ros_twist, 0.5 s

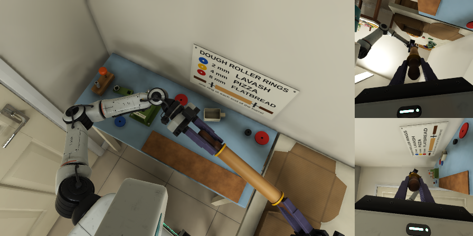R 438 -261 227, 25 95 16, -12 19 -97, 33. L 442 25 275, -3 -99 -17, 88 6 -47, 46. Base. Camera 189 -10 1130, 28 22 -94, 62 -78 0

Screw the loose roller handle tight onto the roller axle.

right_twist: {linear: {x: 0.000, y: 0.000, z: 0.000}, angular: {x: 0.00, y: 0.00, z: 0.00}}
right_gripper: {position: 0.000}
left_twist: {linear: {x: 0.001, y: 0.000, z: -0.001}, angular: {x: -0.02, y: -0.79, z: -0.14}}
left_gripper: {position: 0.023}
cmd_vel: {linear: {x: 0.000, y: 0.000}, angular: {z: 0.000}}
